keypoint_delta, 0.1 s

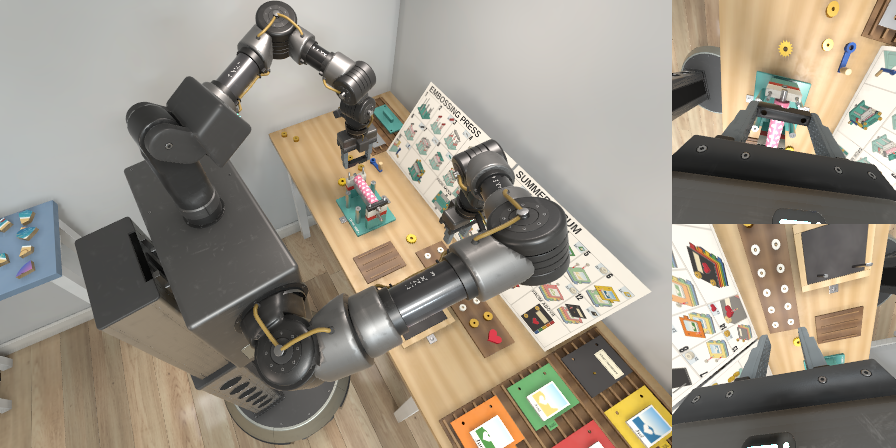R 287 817 485, 0 100 0, -90 0 -43, 40. L 35 835 780, 0 100 1, 90 0 44, 69. Base. Camera 1027, -3 84 54, 100 4 0

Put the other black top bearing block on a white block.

R499499501 L502509497491500495509500503 B500500500
